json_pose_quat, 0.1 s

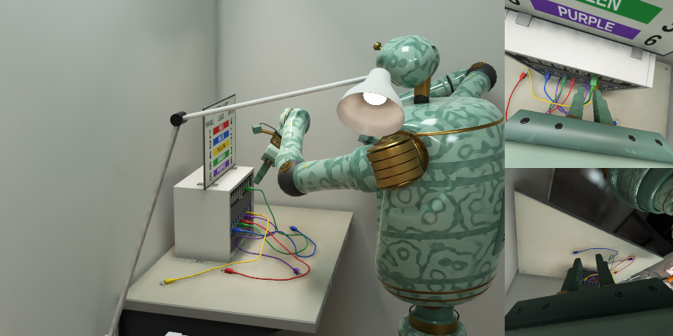R 321 -368 1032, 27 38 -89, -81 58 0, 26. L 560 -93 1029, 50 12 -86, 25 -97 1, 17. Base. Camera -279 1590 1534, 44 -86 -24, -89 -46 0
{"right": {"position": [0.321, -0.368, 1.032], "rotation": [0.211, -0.443, 0.864, 0.109], "gripper": 0.026}, "left": {"position": [0.560, -0.093, 1.029], "rotation": [0.030, -0.956, -0.121, -0.267], "gripper": 0.017}, "base": [0.000, 0.000, 0.000]}

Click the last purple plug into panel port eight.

{"right": {"position": [0.322, -0.369, 1.033]}, "left": {"position": [0.532, -0.075, 1.039], "rotation": [0.027, -0.966, -0.175, -0.187], "gripper": 0.020}}
